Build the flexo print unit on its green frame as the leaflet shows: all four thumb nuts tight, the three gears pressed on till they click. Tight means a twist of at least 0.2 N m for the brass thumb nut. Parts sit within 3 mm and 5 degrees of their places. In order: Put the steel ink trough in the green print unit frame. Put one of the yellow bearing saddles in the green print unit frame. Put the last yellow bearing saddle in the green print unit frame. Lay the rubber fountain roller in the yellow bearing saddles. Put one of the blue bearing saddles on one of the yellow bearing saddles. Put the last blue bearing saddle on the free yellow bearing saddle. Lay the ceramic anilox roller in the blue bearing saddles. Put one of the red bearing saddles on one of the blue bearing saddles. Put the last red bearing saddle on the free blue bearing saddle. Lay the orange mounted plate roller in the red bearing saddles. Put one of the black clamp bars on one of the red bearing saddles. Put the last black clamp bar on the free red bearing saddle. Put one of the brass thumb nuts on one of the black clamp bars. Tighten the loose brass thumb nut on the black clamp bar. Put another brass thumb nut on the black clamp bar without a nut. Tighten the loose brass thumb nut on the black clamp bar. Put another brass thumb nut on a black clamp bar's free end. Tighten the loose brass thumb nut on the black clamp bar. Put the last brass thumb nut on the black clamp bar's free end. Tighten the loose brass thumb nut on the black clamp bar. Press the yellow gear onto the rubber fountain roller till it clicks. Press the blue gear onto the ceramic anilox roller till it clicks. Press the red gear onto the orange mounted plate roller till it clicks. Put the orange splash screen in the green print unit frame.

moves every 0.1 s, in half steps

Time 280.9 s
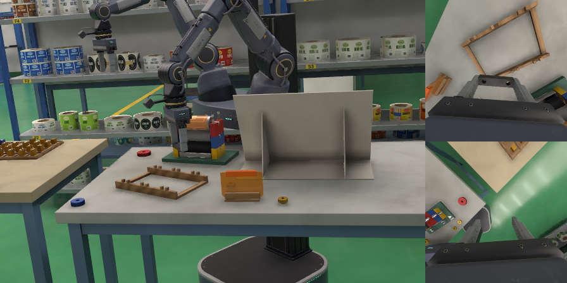C515 R388563791500600500436500577070e450485835 L463609660500600500465500593075e510500693

L467444619502548499500
L469446618500548500500
L467444619500550500500
L468444617502550499500
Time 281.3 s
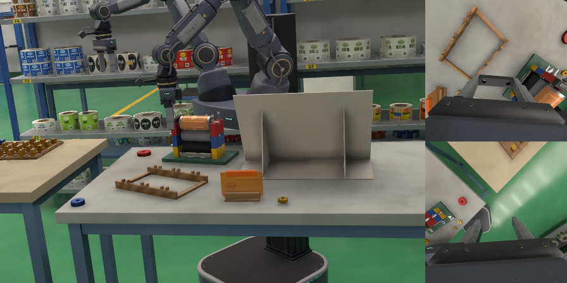C515 R388563791500600500436500577070e450485835 L456598686500600500501500600075e513491705

L469444618502550499500
L474450607500544500500
L476456594501538502500
L480466571503530500500
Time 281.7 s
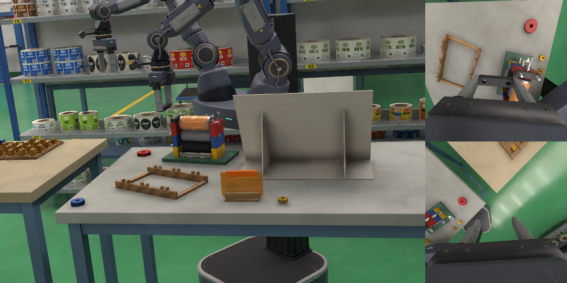C515 R388563791500600500436500577070e450485835 L449587708500600500532500595075e516486713

L488476548502520499500
L496488522500508500500
hold
L503500500
